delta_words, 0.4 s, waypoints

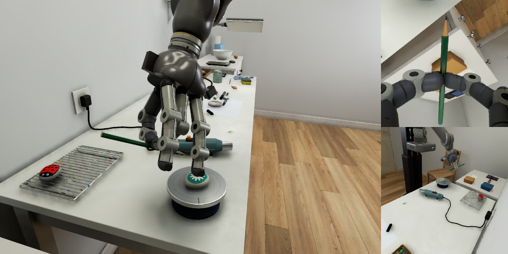R -58 201 355, -26 86 -43, 58 -22 -78, 0, tips 0 -14 158, 30 95 176, 0 8 160, -30 94 176. Camera 388, 1 41 91, 100 -3 0

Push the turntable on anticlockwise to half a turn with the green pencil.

done
